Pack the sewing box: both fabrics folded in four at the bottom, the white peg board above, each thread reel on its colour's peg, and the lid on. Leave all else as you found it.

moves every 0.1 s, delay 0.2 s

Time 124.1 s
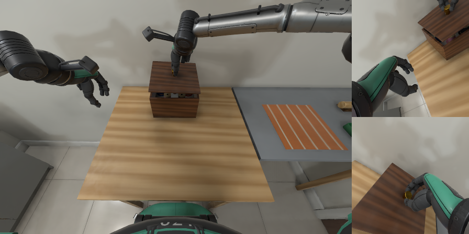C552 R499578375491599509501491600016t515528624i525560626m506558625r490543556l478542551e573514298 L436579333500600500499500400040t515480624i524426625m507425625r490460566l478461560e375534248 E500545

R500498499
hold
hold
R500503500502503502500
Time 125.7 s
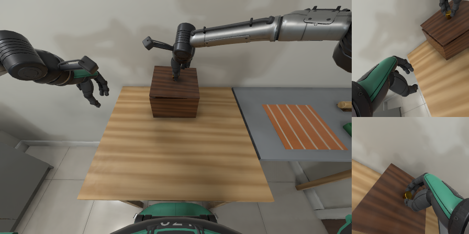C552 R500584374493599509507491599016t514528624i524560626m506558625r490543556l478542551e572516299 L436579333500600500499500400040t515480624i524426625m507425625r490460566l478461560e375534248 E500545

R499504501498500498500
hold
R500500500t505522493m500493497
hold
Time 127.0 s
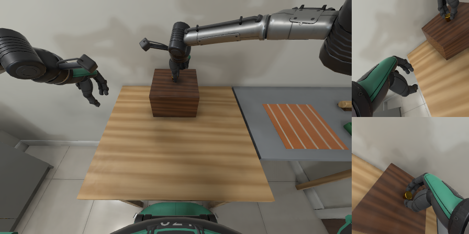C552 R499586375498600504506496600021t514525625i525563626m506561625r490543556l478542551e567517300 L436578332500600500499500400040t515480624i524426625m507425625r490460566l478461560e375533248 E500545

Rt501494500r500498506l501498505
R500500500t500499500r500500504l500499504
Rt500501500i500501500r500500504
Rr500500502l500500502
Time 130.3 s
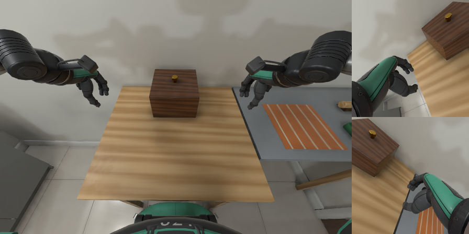C552 R561578332500600500501500600043t515518625i524576625m507575625r490540566l478539560e625524251 L436578333500600500499500400040t515480624i524426625m507425625r490460566l478461560e375534248 E500545

hold
hold
hold
hold
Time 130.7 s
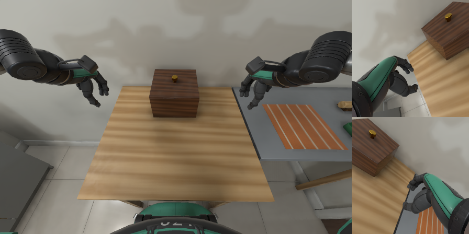C552 R561578332500600500501500600043t515518625i524576625m507575625r490540566l478539560e625524251 L436578333500600500499500400040t515480624i524426625m507425625r490460566l478461560e375534248 E500545

hold
hold
hold
hold
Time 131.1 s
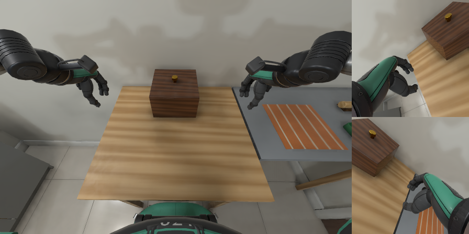C552 R561578332500600500501500600043t515518625i524576625m507575625r490540566l478539560e625524251 L436578333500600500499500400040t515480624i524426625m507425625r490460566l478461560e375534248 E500545

done
